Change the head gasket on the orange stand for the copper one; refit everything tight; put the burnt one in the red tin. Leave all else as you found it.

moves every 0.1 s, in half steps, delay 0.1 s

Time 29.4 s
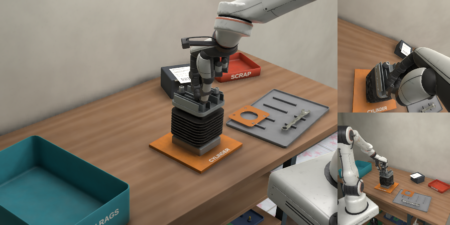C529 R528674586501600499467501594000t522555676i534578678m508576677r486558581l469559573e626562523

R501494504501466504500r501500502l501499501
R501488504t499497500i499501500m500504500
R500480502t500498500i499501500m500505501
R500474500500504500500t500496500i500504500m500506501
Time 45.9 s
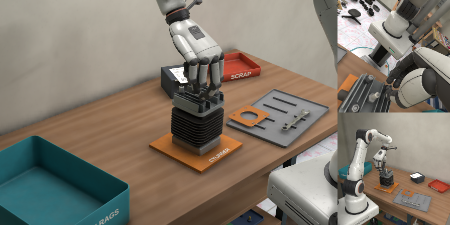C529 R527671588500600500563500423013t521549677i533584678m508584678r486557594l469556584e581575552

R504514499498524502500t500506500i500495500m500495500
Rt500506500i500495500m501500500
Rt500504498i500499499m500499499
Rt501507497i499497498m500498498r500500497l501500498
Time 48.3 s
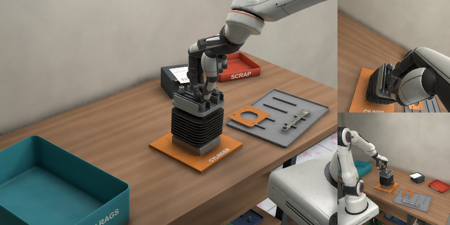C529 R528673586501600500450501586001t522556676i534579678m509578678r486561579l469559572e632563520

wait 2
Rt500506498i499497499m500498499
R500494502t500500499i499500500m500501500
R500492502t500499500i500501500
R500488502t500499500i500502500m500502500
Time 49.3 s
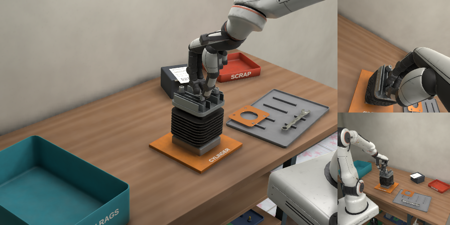C529 R528669586500600499453500588008t521552677i534583678m509581678r486561580l469559572e633563519

R498500500500572498500r500498506l500499506
R498502500498586498500t500499500r500495506l501499504
R498504500498598498500t500499500r500497507l501498504
R498502500500606498500r500499507l501498506
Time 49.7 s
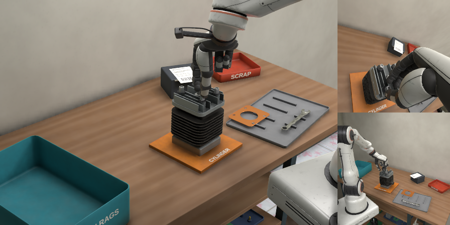C529 R528669586499600499508501600012t521550677i534584678m509584678r486557587l469557579e618562526

R498502500499610496500l501498504
R498504502497608496500r500500503l501500502
R500506502496610499500l501501501
R503504504498610498500
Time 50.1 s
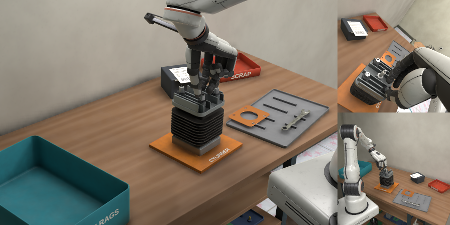C529 R527669587499600500578501563013t521549677i534584678m509584678r486557593l470555584e594566534

R503504504498610498500
R501506504496610499500
R503506504496610499500
R505504503496610501500
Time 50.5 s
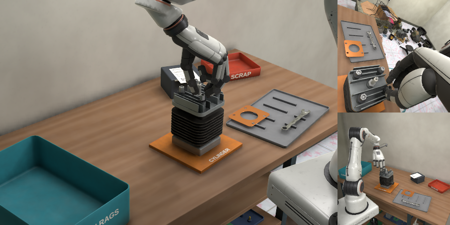C529 R527670587499600501600501496013t521549677i534584678m509584678r486557594l470556584e583572542

R504502501496604501500
R504500501496594501500
R505504503498576502500t500504500i500494500m500496500
R506512501498546502500t500505500
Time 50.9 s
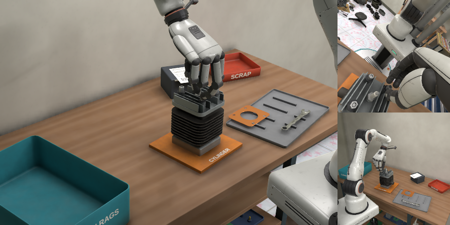C529 R527670587501600500568500427013t521549677i534584678m509584678r486557594l470556584e581575552

R504514499498522502500t500505500i500493499m500495500
Rt500505500i499493499m500501500
Rt500505500i499499500
Rt500503499i499498499m500499499
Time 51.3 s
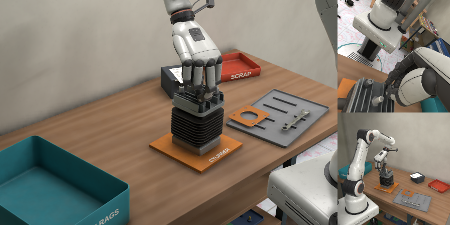C529 R527673587500600500550500413004t522554677i534578678m509580678r486557594l470556584e583575554

R502500500500486502500t501506497i499496498m500495498r500501497l500500497
R502500498500450500500t501508497i499494498m499493498r500500496l501500496
R502500498502418500500t501507497m499495498r500500496
R502498498502402500500t501508498r500500496l501501496
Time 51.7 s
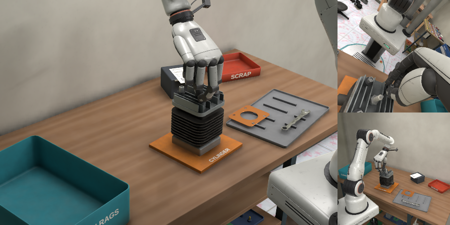C529 R527673588499600499570500428001t521555676i534577678m509578677r486557590l470556581e581575552

R501498496502392500500t501509497m500497499r500500496
R501498496504392499500t501510497i498495498r500500496l501501497
R501498496504390499500i498494498r500501496l500501497
R503498495504390497500m500496499r500501496l500501497
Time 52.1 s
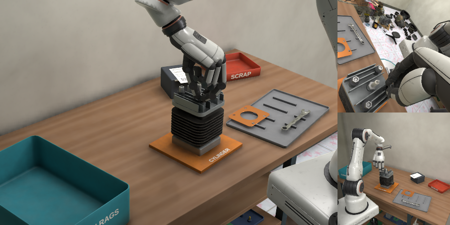C529 R527673587498600499599501489001t521555676i534577678m508578677r486557586l470557578e582573544

R504496497504392497500r499501496l500501497
R504496497502392500500m500497499r499501496l500501497
R506496497502392502500
R506494497502392502500
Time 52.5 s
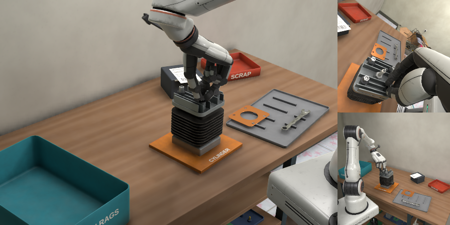C529 R527673587500600499575501566001t521555676i534577678m508578677r486558582l470558574e595566533

R504494497504392501500r500502499l500501499
R506494499502394502500
R506494499503404504500
R504494501503416504500r499502499
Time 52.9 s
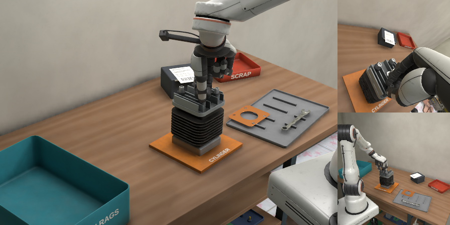C529 R528673586501600499495501600001t521555676i534577678m508578677r486560580l469560572e624562524

R504494501503426504500
R504494501501448504500
R504494501501474504500
R502498502
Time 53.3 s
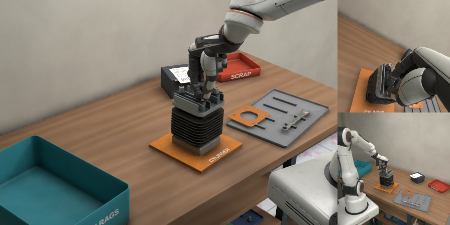C529 R528672586500600499450501587001t521555676i534577678m508578677r485561579l469560572e633563519

hold
hold
R500492500
R500488500
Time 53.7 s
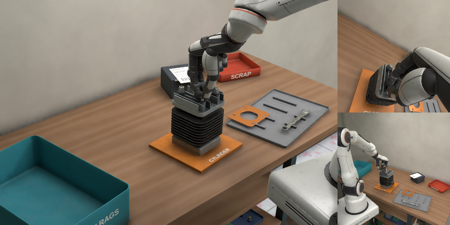C529 R528672586499600500449500586001t521555676i534577678m508578677r485561579l469560572e633563519

R502490502
hold
hold
hold
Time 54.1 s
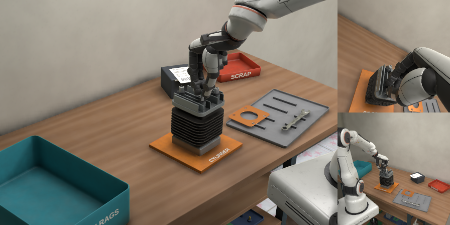C529 R528670587499600500450500586001t521555676i534577678m508578677r485561579l469560572e634563519

R502496500
R500492500500502500500
R500484498500506500500
R499476494500510500500
R491470483500518500500
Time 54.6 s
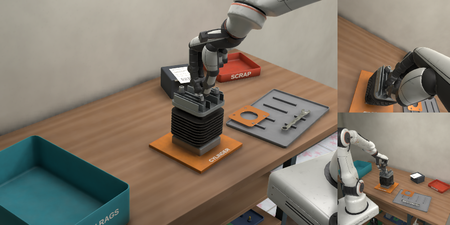C529 R528667586499600500453500588001t521555676i534577678m508578677r485561579l469560572e635563519

R480470475500526498500
R465478463500532498500
R456488453500534498500
R448496446498536498500
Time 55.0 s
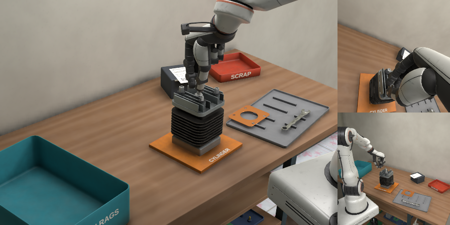C529 R521662579499600501474499597001t521555676i534577678m508578677r485561579l469560572e629562523

R446502444498536500500
R451512449498536500500
R460522458498536498500
R471536470498536498500
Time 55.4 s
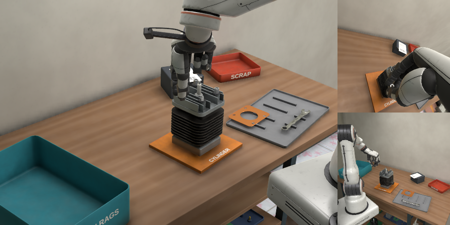C529 R511664568499600501502499600001t521555676i534577678m508578677r485561579l469560572e611562526

R481552481498536500500
R492566491498536500500
R498574498498536500500
R500576500498536500500
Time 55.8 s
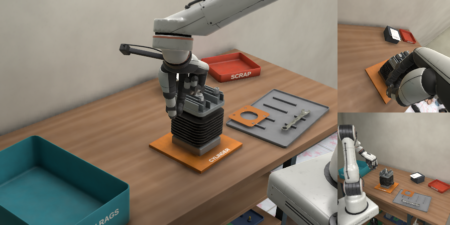C529 R508676565500600501527499596001t521555676i534577678m508578677r485561579l469560572e598565526

R500576500498536500500
R500576502498534500500
R502576502498536500500
R502576502500536500500
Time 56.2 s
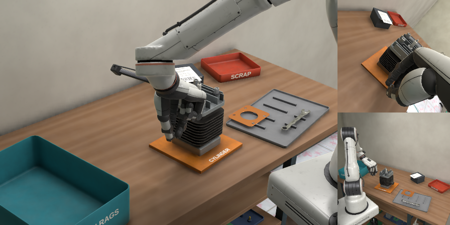C529 R507693565500600500552500586001t521555676i534577678m508578677r485561579l469560572e582570528

R502576502500536500500
R500572500498532500500
R500564500498528500500
R502556500498522500500
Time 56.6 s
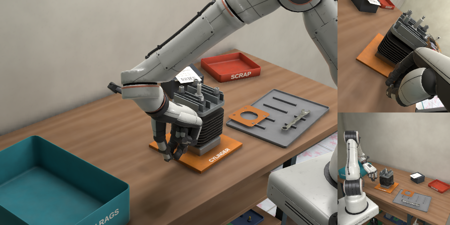C529 R507709565500600500572500569001t521555676i534577678m508578677r485561579l469560572e568579530

R502542502500514502500
R502526502500508502500
R502516500
R502510500
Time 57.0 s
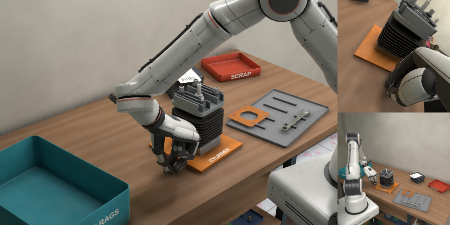C529 R507718565500600500579500561001t521555676i534577678m508578677r485561579l469560572e561585532

R502506500
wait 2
R502502500
R502504500
R502506500
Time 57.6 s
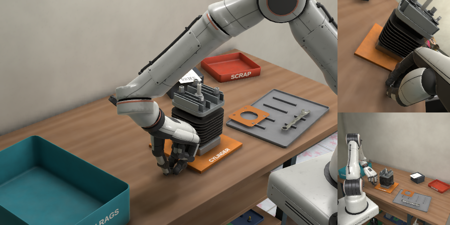C529 R507719565500600500579500562001t521555676i533576678m508578677r485561579l469560572e560585532

hold
hold
Rt501505499i500497499m500498499
Rt500499500i500499500m500499500
R502506500498500500500i500501500m500501500
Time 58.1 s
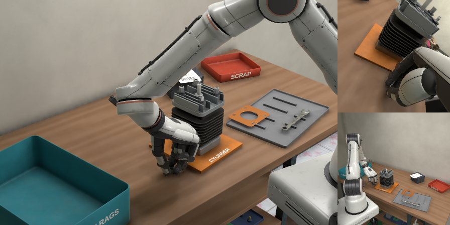C529 R507719565500600500579500561001t521555676i534576678m508578678r485561579l469560572e560585532

Rt500498500i500502500m500502500
Rt500498500i500503500m500503500
Rt500497500i500504500m500503500
Rt501497500i500504500m500503500
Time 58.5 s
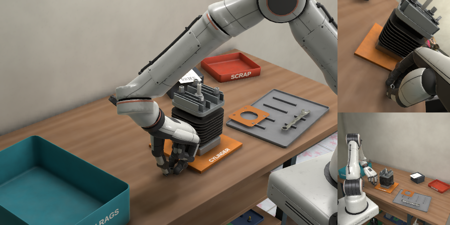C529 R507719565500600500579500561004t520554676i534577678m508581678r485561579l469560572e560585532

Rt501496500i500504501
R504502499i500504501
R504496499t501496501i500504501
R504486499500502500500t501492501i500512501m500505500r501498505l500497503
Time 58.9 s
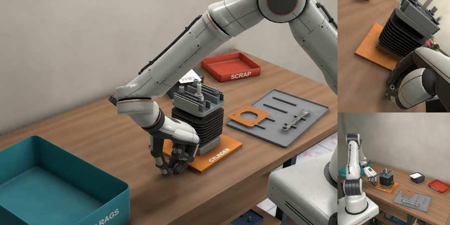C529 R507719565500600500579500561010t521550676i533581678m508583677r485561579l469560572e560585532

R502474500500504500500t500495501i500511501m500504500l500498504
R502458500500510500500t500498500i500503500m500502500r501497510l500497508
R502448502500516500500t500502500r500499506l500499505
R500438502500522500500i501496500r499500505l501500503
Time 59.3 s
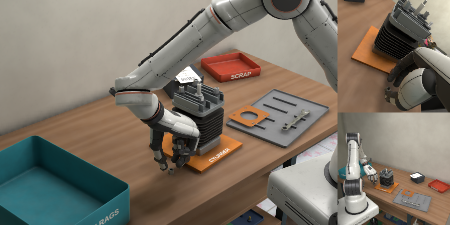C529 R507713565500600500582500557020t521546676i533589678m508587677r486558587l468556578e562584532

R500434502500528500500r499500503l501500502
R502430502498534500500i500499500r500500503l501500502
R502430502498538498500r500500503l501500502
R502428502500538498500r500499502l501500502
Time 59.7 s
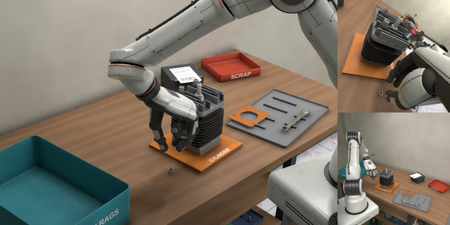C529 R507698566499600500593501538017t521547677i534586678m508586677r486558591l469556581e566581534

R503430504500538498500r500499502l500500502
R503428504500538500500
R503430504500536500500l500499502
R502428502498538500500l501499501
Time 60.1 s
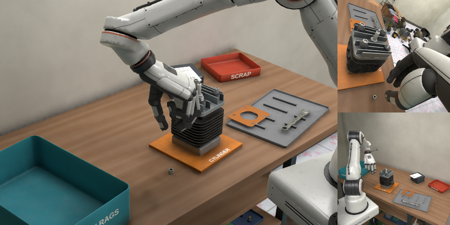C529 R507683566499600500600501510017t521547677i533586678m508586677r486557594l469556584e568580537

R503430504498538498500
R505436507500538498500
R507446515500536500500
R513456526498536500500
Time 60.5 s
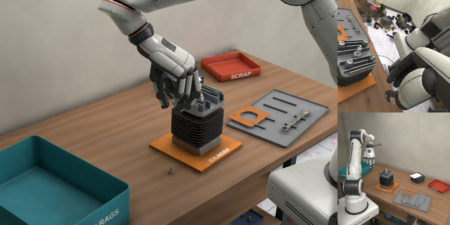C529 R507668567499600500598501481017t521547677i533586678m508586677r486557594l470555584e570579540

R517468540498538498500
R521482551500538498500
R524492561500538500500
R529498566500538500500
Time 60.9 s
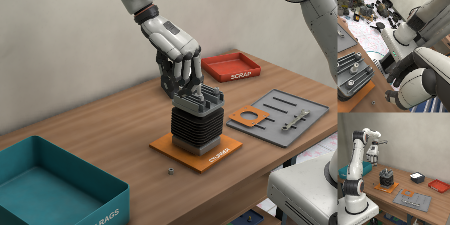C529 R511662576500600500589500455017t521547677i533586678m508586677r486557594l470555584e572579545

R530498568500536500500
R527498566500536500500
R527500566500536500500
R529500566502536500500
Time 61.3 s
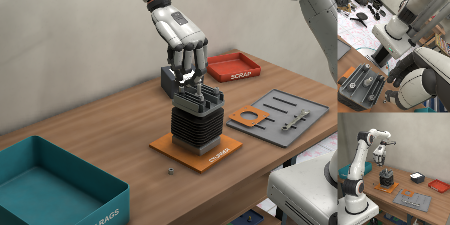C529 R516662591500600499573499432017t521547677i533586678m508586677r486557594l470555584e574581554

R530498568502538502500
R527500564500538502500
R523504555500536500500
R519508543502534500500
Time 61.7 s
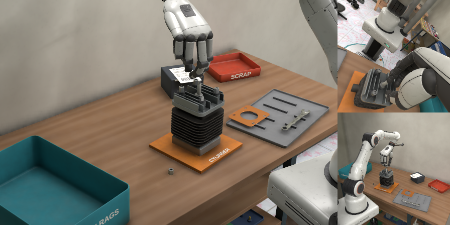C529 R521663605500600499551499414017t521547677i533586678m508586677r486557594l470555584e576583563

R518512534502534502500
R514516522500532502500
R508518511500526502500
R503514504500518502500
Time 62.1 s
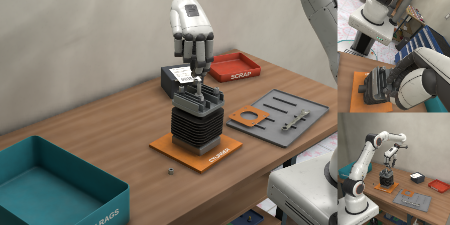C529 R524666612500600499527499404017t521547677i533586678m508586677r486557594l470555584e579585568

R502508500502512502500
R504504499502508502500
hold
hold
